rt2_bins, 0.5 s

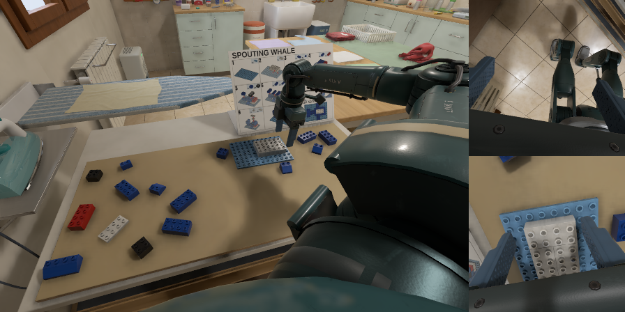R 368 -575 888, 1 0 -100, -87 49 -1, 73. L 301 282 1125, 0 0 -100, 0 -100 0, 110. Base. Head -45 43. Camera 88 -58 1312, 52 -52 -68, -71 -71 0

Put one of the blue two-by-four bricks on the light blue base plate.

0 99 62 133 128 128 171 147 128 128 128 128 128 128 0 128 128 128 128 128
